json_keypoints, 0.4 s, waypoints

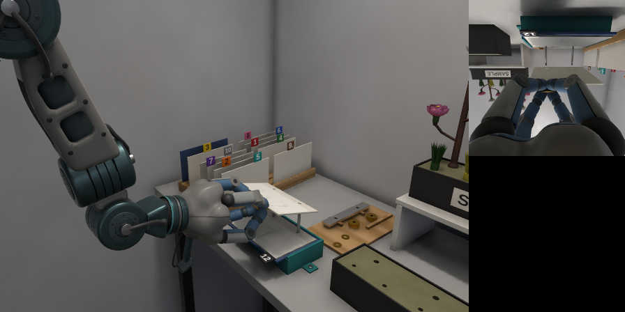R 746 -39 138, 97 -5 -25, 21 70 68, 3, tips 0 -11 156, 11 0 156, 0 11 156, -11 0 156. Base. Camera 364 -485 471, 56 75 -37, 80 -61 -2
{"arm": {"points": [630.2, -33.2, 168.1, 743.8, -47.3, 130.4, 748.7, -31.3, 146.1], "thumb": [0.0, -10.9, 155.6], "index": [10.8, 0.0, 156.3], "middle": [0.0, 11.1, 156.2], "ring": [-11.1, 0.0, 156.0]}, "base": [0.0, 0.0, 0.000]}

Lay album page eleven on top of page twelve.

{"arm": {"points": [629.8, -40.1, 159.8, 744.0, -51.4, 123.1, 748.0, -37.4, 136.8], "thumb": [0.0, 7.1, 144.6], "index": [-20.4, 0.0, 132.7], "middle": [0.0, -20.0, 132.5], "ring": [19.7, 0.0, 132.9]}, "base": [-0.1, 0.0, 0.000]}
